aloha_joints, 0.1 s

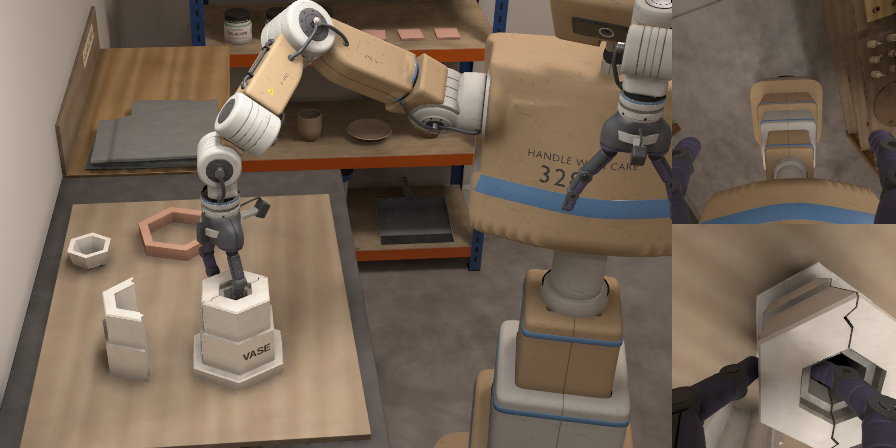R joints -30 131 2 82 -58 38 61, 352 -585 132, 1 -2 -100, 70 71 -1, 35, tips 0 -24 145, 0 27 147. L joints 160 -18 -134 67 -40 84 -81, 347 5 351, 0 0 -100, 0 -100 0, 126, tips 0 75 146, 0 -74 147. Torso joints 505. Base. Camera 1648 -190 1122, -83 -14 -54, -17 99 1
[2.784, -0.320, -2.332, 1.164, -0.695, 1.468, -1.408, 1.00, 0.000, 0.075, 0.146, 0.000, -0.074, 0.147, -0.522, 2.291, 0.033, 1.433, -1.007, 0.656, 1.062, 0.28, 0.000, -0.024, 0.145, 0.000, 0.027, 0.147, 0.505, 0.000, 0.000, 0.000]

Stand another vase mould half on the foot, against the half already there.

[2.785, -0.319, -2.332, 1.165, -0.695, 1.468, -1.408, 1.00, 0.000, 0.075, 0.146, 0.000, -0.074, 0.147, -0.515, 2.293, 0.031, 1.432, -1.011, 0.660, 1.058, 0.33, 0.000, -0.028, 0.145, 0.000, 0.030, 0.147, 0.505, 0.000, 0.000, 0.000]
